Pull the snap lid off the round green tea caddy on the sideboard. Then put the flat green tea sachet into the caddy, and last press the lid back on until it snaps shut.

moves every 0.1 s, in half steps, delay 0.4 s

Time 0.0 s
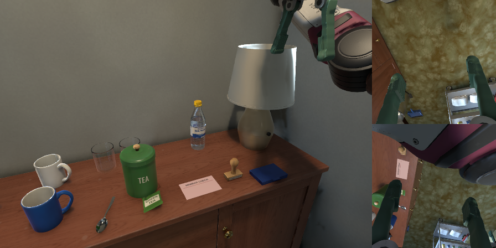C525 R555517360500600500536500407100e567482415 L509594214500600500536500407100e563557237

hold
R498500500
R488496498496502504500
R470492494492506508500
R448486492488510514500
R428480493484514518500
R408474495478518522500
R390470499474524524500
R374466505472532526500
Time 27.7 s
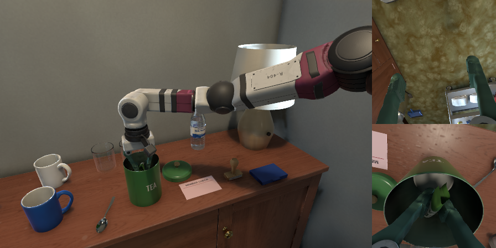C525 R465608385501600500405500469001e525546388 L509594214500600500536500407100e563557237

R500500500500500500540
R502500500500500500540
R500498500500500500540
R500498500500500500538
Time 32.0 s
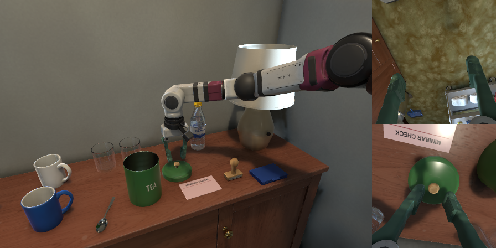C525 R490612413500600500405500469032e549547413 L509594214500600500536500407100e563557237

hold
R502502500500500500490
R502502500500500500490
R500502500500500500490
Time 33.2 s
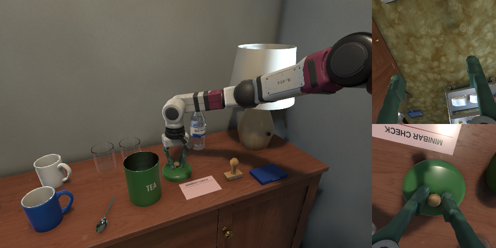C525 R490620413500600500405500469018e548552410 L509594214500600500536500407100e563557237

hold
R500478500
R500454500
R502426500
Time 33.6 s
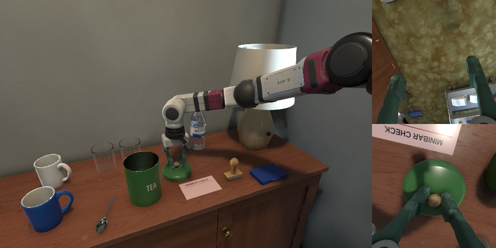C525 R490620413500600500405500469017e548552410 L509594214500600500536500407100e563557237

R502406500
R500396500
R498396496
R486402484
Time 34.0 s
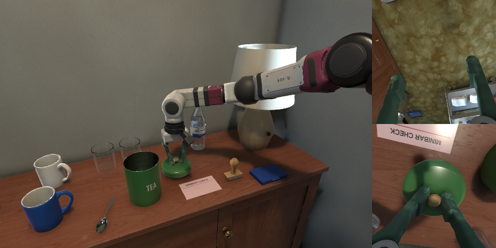C525 R490613413500600500405500469016e549549412 L509594214500600500536500407100e563557237

R474416470
R462446458
R458474452
R464492460
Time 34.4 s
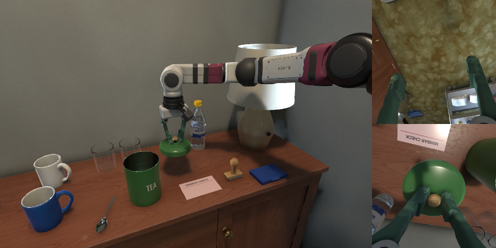C525 R490591412500600500405500469016e549536417 L509594214500600500536500407100e563557237

R478498476
R492498490
hold
R500500500
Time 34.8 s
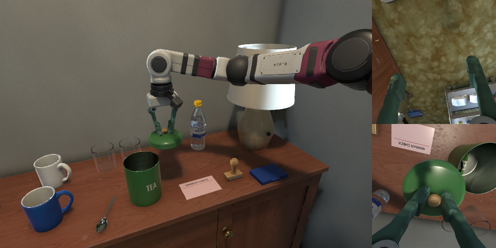C525 R482580403500600500405500469016e541534412 L509594214500600500536500407100e563557237

R500500500
R498500496
R486500482498500502500
R472502466494500506500
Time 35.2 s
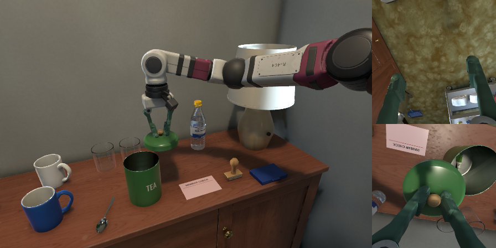C525 R480580401500600500405500469016e538535409 L509594214500600500536500407100e563557237

R458504452490500510500
R452506444488500512500
R460510454490500510500
R472512470492500508500
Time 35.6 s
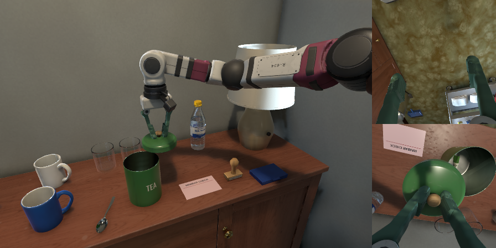C525 R477581398499600499405499469016e537536408 L509594214500600500536500407100e563557237

R486514482
R494516492
R494512492
R492506490
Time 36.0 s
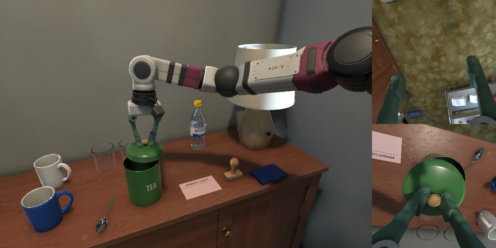C525 R468583388492599491405490469016e531539401 L509594214500600500536500407100e563557237

R494504492502500498500
R498508496504500498500
R498508498506500494500
R498508498510500490500
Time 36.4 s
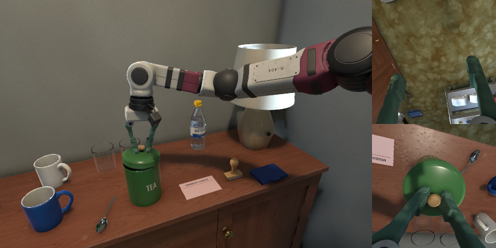C525 R466586385491599490406488469016e529541398 L509594214500600500536500407100e563557237

R498508498512500490500
R500510498512500492500
hold
hold
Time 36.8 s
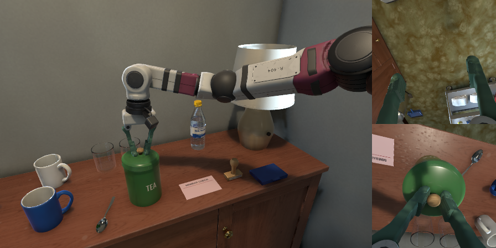C525 R466587385495600493405493469016e528541396 L509594214500600500536500407100e563557237

R500498502500500500500
hold
hold
R500506500
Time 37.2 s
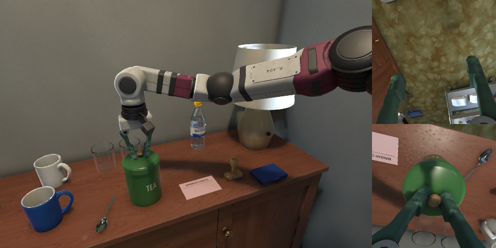C525 R465589385500600500405500469016e525541391 L509594214500600500536500407100e563557237

R500512500
R500514500
R500516500
R500518500
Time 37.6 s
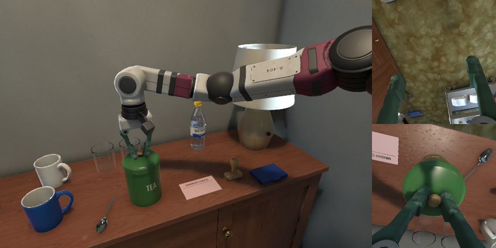C525 R465589385500600500405500469016e525541391 L509594214500600500536500407100e563557237

hold
hold
R500510500
R500504500500500498516
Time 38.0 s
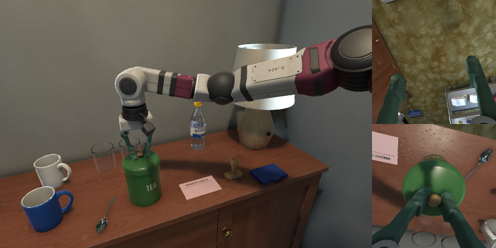C525 R466590385499600500405499469016e524541391 L509594214500600500536500407100e563557237

R500502500
hold
hold
hold
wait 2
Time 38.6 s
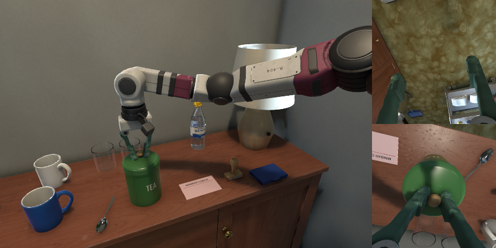C525 R465590385500600500405500469016e524541391 L509594214500600500536500407100e563557237

hold
R500502500
R500484500
R502462502500500500528
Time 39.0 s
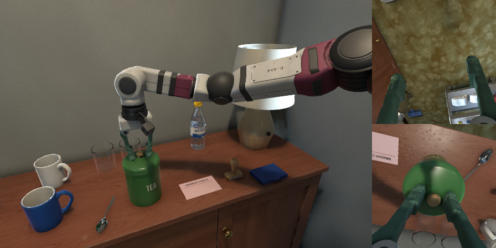C525 R466589385500600500405500469032e524541391 L509594214500600500536500407100e563557236

R510438512
R522424522
R528430530
R530450534
R524470528
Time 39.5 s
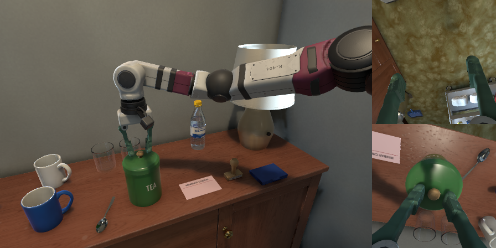C525 R466584385500600500405500469032e524539392 L509594214500600500536500407100e563557236

R514482516
R508492506
R502496502
hold
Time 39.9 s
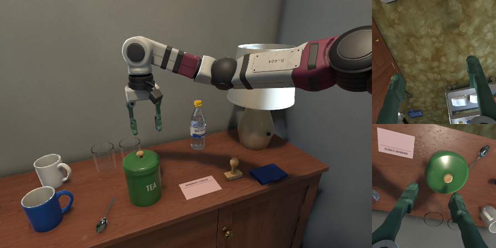C525 R472570392500600500405500469057e528533399 L509594214500600500536500407100e563557237

hold
hold
hold
hold
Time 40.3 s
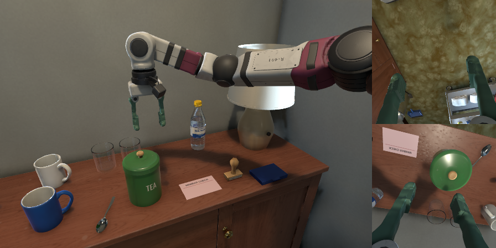C525 R473569393500600500405500469060e529531401 L509594214500600500536500407100e563557237

hold
hold
hold
hold
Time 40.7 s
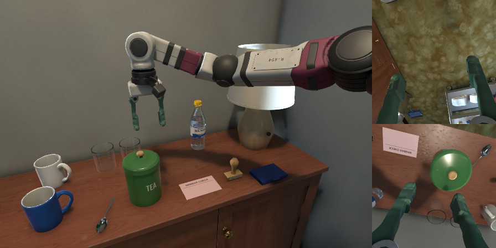C525 R473569393500600500405500469060e529532401 L509594214500600500536500407100e563557236

hold
hold
hold
hold
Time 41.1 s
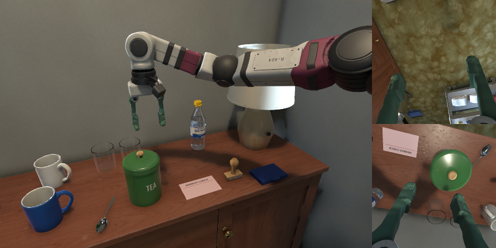C525 R473569393500600500405500469060e529532401 L509594214500600500536500407100e563557236

done
